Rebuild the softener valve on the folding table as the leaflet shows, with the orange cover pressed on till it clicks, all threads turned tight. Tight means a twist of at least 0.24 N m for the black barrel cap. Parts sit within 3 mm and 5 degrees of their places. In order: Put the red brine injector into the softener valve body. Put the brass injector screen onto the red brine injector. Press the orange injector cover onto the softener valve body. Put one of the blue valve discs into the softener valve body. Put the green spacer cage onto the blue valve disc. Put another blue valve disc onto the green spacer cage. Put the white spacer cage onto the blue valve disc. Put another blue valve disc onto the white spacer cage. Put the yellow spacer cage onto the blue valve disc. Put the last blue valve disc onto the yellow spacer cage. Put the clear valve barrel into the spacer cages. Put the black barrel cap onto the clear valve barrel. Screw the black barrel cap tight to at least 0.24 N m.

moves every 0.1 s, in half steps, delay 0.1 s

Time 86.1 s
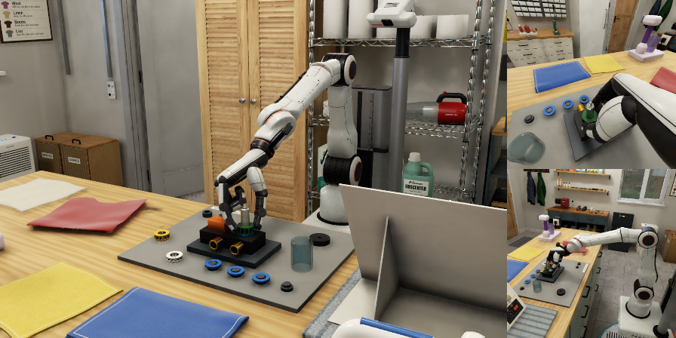C517 R491623540513587452404500472021t521537677i522594678m510564589r486561579l469559572e568545669

Rt501498500i500502500
R500498503t500498500i500502500
Rt500494500i500506500m500499502r500499502l500499502
Ri500507500m500499508
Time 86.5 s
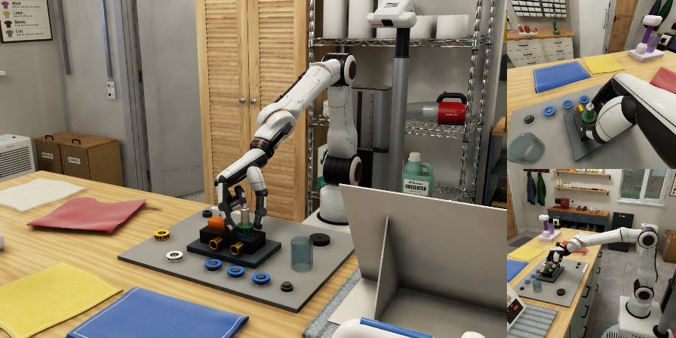C517 R491623540513587452404500473026t521534677i521598678m510564589r486561580l469559573e568545669

Ri500505500m499497511r500497508l501497507
Rm499498510r500498505l501498505
Rm499500507r500496506l502497505
Rm500500503r500498505l501498504
